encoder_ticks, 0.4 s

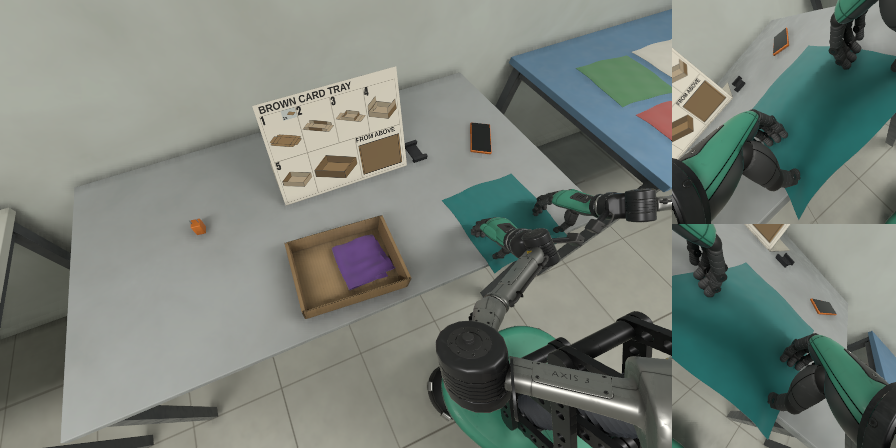R joints 45 48 -78 116 15 -64 69, 421 -101 815, 1 0 -100, 99 16 1, 52, tips 15 13 125, 21 80 125, 4 80 125, -13 81 122, -27 83 109. L joints 52 49 -87 116 18 -59 69, 419 92 815, 1 0 -100, -97 26 -1, 52, tips 15 -13 125, 21 -80 126, 4 -80 125, -12 -81 122, -28 -83 109. Torso joints 315. Base. Camera 203 612 1601, 49 -16 -86, -38 -93 -4
2556,2598,1158,3366,2220,1323,2835,52,15,13,125,21,80,125,4,80,125,-13,81,122,-27,83,109,2643,2606,1063,3363,2249,1377,2832,52,15,-13,125,21,-80,126,4,-80,125,-12,-81,122,-28,-83,109,315,0,0,2048

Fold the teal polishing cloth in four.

2531,2660,1186,3412,2214,1384,2883,55,16,10,124,21,80,125,4,81,125,-13,81,122,-27,82,109,2624,2656,1094,3401,2245,1417,2887,54,15,-12,125,21,-80,125,4,-80,125,-12,-81,122,-28,-83,109,315,0,0,2048
